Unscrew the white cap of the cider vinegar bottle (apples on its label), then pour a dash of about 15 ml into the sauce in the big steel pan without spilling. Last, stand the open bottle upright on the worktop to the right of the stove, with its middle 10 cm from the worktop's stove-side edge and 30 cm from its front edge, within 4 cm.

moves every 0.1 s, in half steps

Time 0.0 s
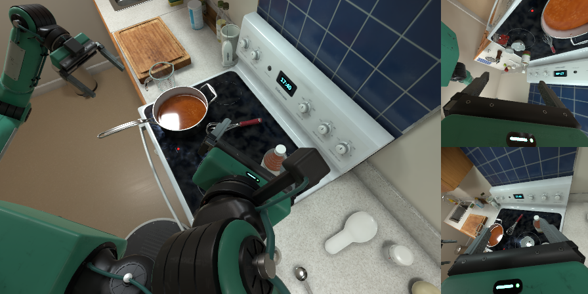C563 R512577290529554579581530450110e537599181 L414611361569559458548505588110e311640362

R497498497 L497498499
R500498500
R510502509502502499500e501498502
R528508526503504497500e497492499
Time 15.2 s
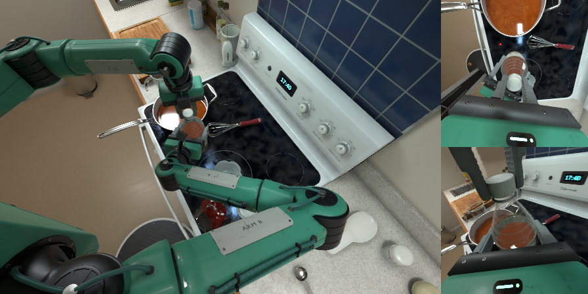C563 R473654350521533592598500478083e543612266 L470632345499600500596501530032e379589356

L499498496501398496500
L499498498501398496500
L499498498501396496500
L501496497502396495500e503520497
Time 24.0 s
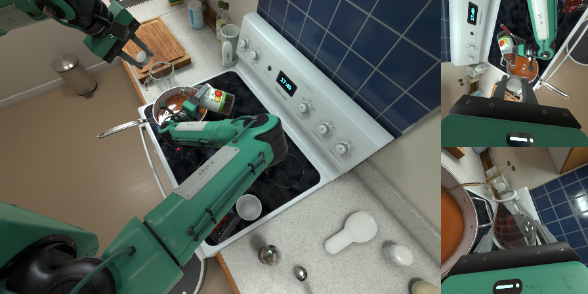C563 R482660392552509585526404494083e519604306 L447595363531592526431540440032e343572366

R494502496508500533500
R501492485508500533500
R510484475508498533500
R520478466508498533500
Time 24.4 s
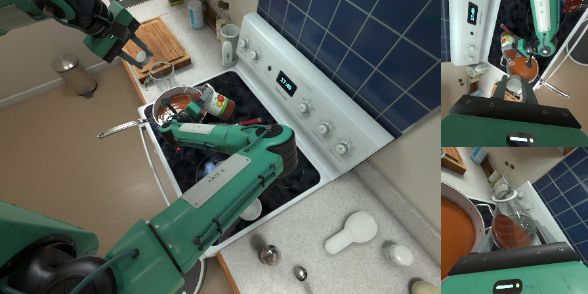C563 R483659388547518586552415489083e524605300 L447595363531592526431540440032e343572366

R524474460507500532500
R515480471505500520500e529488469 L499498496
Re508492493
hold
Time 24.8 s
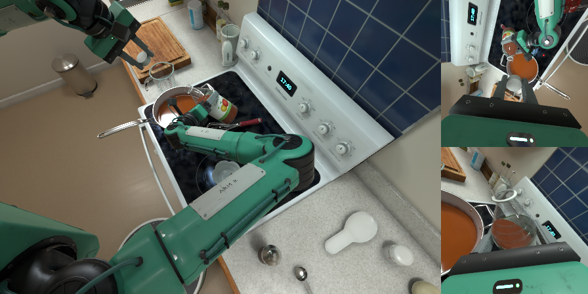C563 R486657384545522587562423487083e531603292 L447595362531592526431540440032e344572366

R496496501
hold
hold
hold
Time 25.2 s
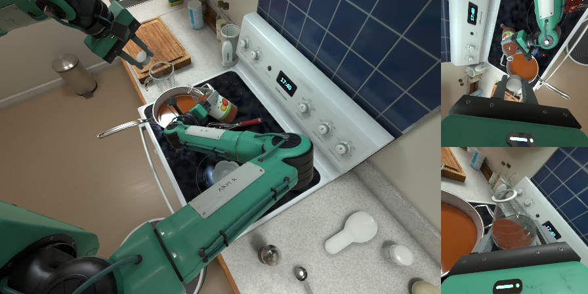C563 R486657384545522587562423487083e531603293 L447595363531592526431540440032e344572366

L496496495
hold
hold
hold
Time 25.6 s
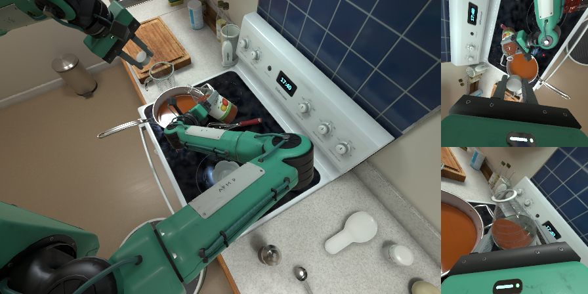C563 R486657384545522587562423487083e531603293 L447595363531592526431540440032e344572366

L497498497
R504490488502500506500
R515480471505500521500
R527474457507498532500
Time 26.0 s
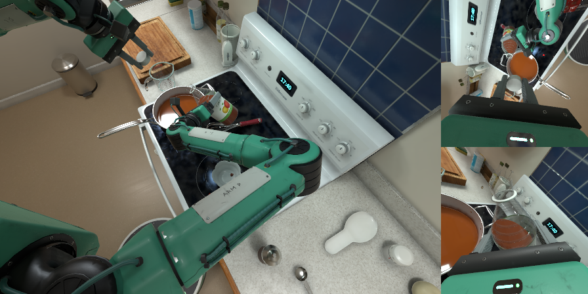C563 R489655381542525587571431486083e534603289 L447595363531592526431540440032e344572366

R531470451508498533500
R538474446508498533500 L499510492
R547478441508498533500 L500534487499500503500
R562486434507498532500 L504562482495500504500
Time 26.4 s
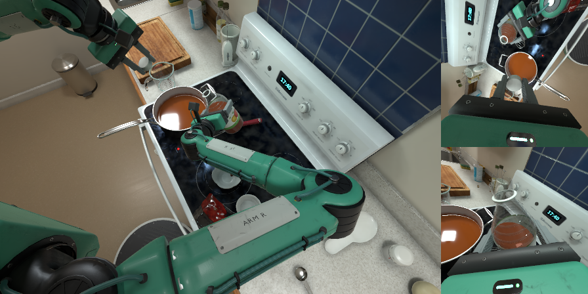C563 R498651369533530590587452484083e545599270 L448600361530592525431539439032e344573366

R573492430506498528500e542474377 L508584474494500506500
R578496426504498524500e532472374 L510598469494500506500
R578498426504498524500e523470373 L510602467494502506500
R576498427504498524500 L508602468492502507500
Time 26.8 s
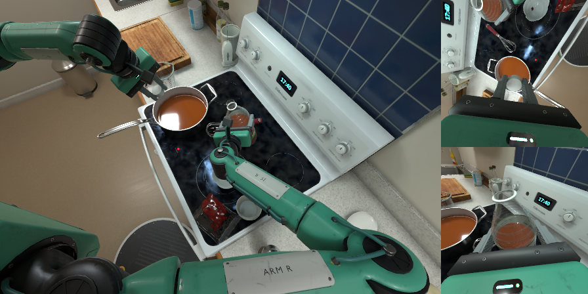C563 R515651354524533591595472485083e553594242 L451621355525595520428532438032e348584366

R576496427504498524500 L508602468492500507500
R576496427504498524500 L508602468492500507500
R576496427504496524500 L508602468494500506500
R575498423503496520500 L508600469494500506500e521552488
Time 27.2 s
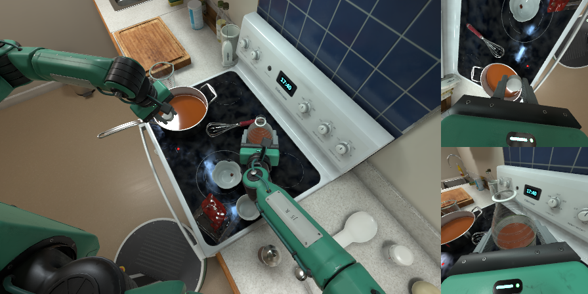C563 R532651338515534593599491487083e552587215 L453643348520597515427524436032e352596365

R569498419503498516500 L508600469492500507500e525546487
R561500413502498512500 L508600469492500507500
R550500406 L510600467494500506500
R544500402501498502500 L508598469494500506500
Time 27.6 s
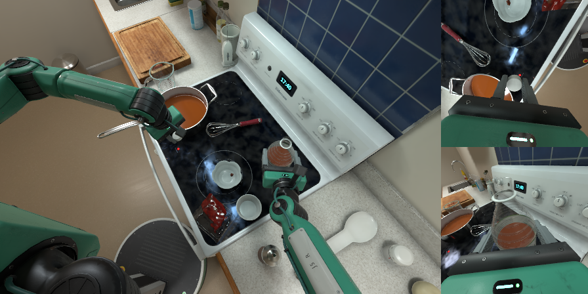C563 R545652319511534593599499488083e546581195 L456665342514599509426517435032e358607361

R538500402502496499500 L507598472494500506500
R538502402 L504598475493500509500
R537504400500498500500e468462450 L503600480493502511500
R536504398500496500500e475448471 L502598482493500511500
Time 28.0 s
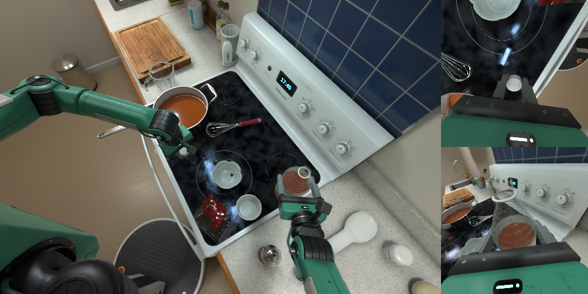C563 R553653301510534594599499490083e538576178 L458685338508600504425508435032e363618356

R535504401500494500500e482440485 L501590485495500510500
R535504401e485450493 L500574487496500508500
R537504400502496499500e487458494 L499550492498500505500
R534520410502496499500e496482501 L497532492498500505500
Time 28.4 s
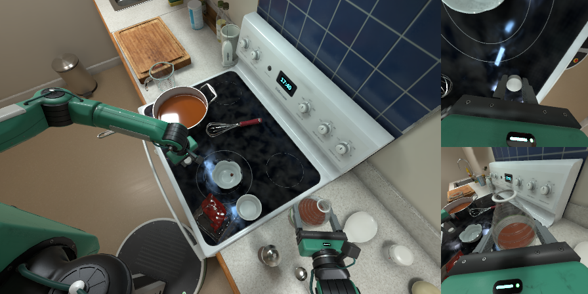C563 R562655277506534594600499494083e534564175 L458702335501600500425501434032e368625351

R524550430e515512518 L497520497499500503500
R513574457e531538534 L497512499
R505578483e539550546 L498508501
R499566496e535544545 L497506499
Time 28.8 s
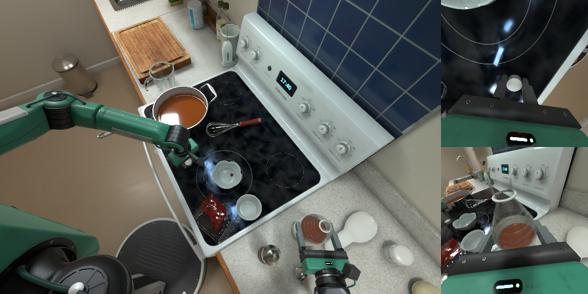C563 R566671269505533594600499495083e538569180 L459705335500600500425500434032e369627349

R496546499e525534536 L497504499
R495526498e514520521 L495502498
Re509510514
hold
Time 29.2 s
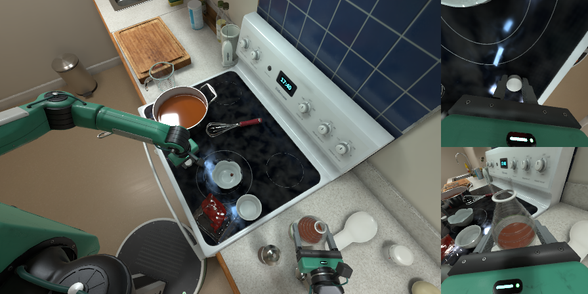C563 R566676269506534594600499494083e542574185 L458706335500600500425500434032e369628349

hold
R497496499501498502500
hold
R496494499500500500500
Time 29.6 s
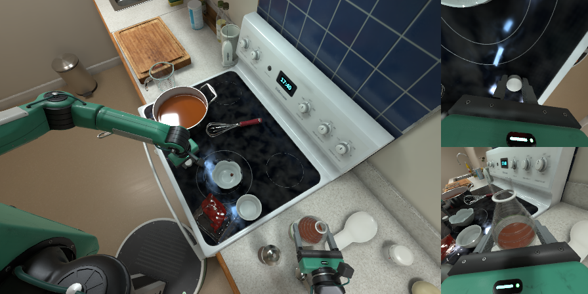C563 R566677269505534594600500495083e542573186 L458706335500600500425500434032e369627349

R496494499
hold
hold
hold
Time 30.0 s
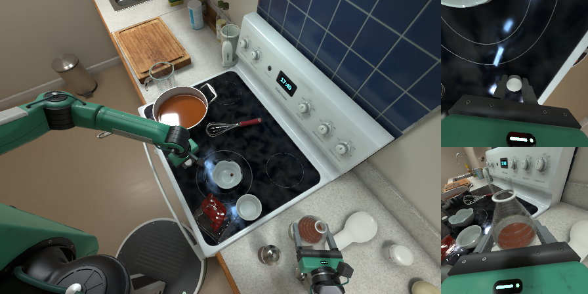C563 R566676269505534594600499495083e542573185 L458706335500600500425500434032e369627349

R496496499 L498498501
L499498503
L498498501
hold
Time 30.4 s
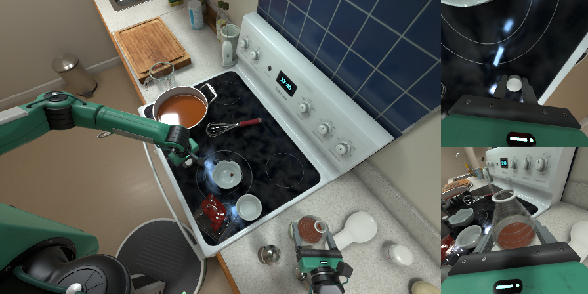C563 R565677270505534594600500495083e542573185 L459706336500600500425500434032e369627349

hold
L496500499
L496502499
L497504499
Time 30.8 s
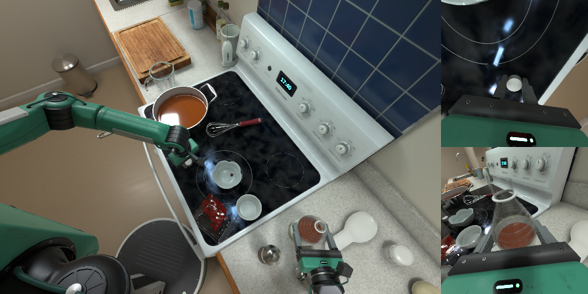C563 R565676270505534594600499495083e542573185 L458706336500600500425500434032e369627349

L497498499
hold
hold
hold
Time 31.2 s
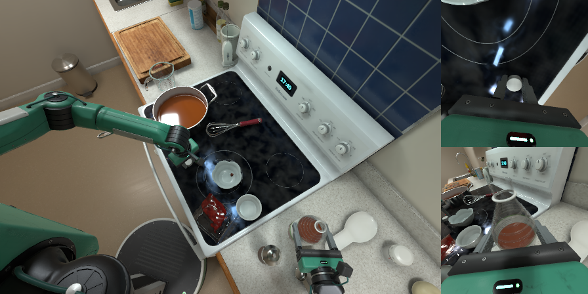C563 R565677270505534594600499495083e542573185 L458706336500600500425500434032e369627349

hold
hold
hold
R497496499
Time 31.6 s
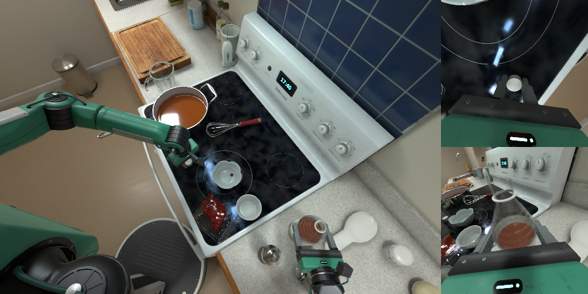C563 R565677270505534594600499495083e542573185 L458706336500600500425500434032e369627349

R497500497
R497502497
R496502499
R496502499e511506519
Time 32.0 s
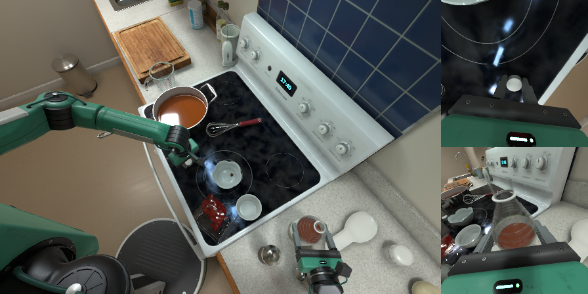C563 R565678270505534594600499495083e542574186 L458706336500600500425500434032e369627349

R497502499e512504523
R497504497
R497504497
R497494497
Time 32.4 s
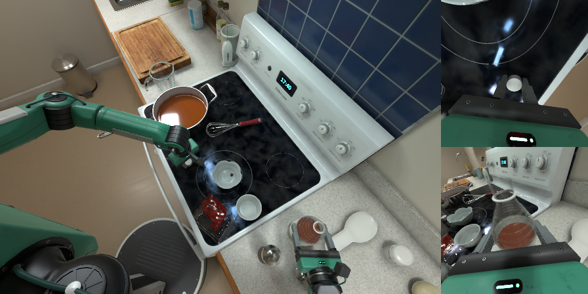C563 R565679270505533594600499495083e544574189 L458706336500600500425500434032e369627349

hold
hold
R497496499
hold
